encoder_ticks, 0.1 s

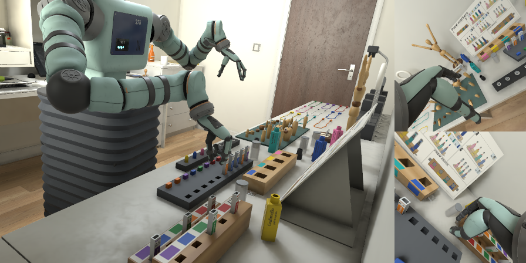R joints 44 45 -49 109 54 -101 102, 506 -178 106, 0 -1 -100, 98 -19 0, 9, tips 13 24 104, 13 54 105, 6 36 62. L joints 6 62 16 143 96 -116 79, 359 331 266, 0 0 -100, -100 0 0, 81, tips 13 10 103, 18 -89 104, 3 -90 105. Torso joints 272. Base. Camera 722 -863 396, -36 89 -29, 91 40 10
2548,2555,1491,3284,2667,896,3212,9,13,24,104,13,54,105,6,36,62,2119,2759,2234,3672,3146,725,2949,81,13,10,103,18,-89,104,3,-90,105,272,0,0,2048

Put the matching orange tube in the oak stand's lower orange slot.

2582,2468,1466,3261,2668,824,3269,9,13,24,104,13,54,105,6,36,63,2119,2760,2236,3672,3149,725,2950,81,13,10,103,18,-89,104,3,-90,105,271,0,0,2048
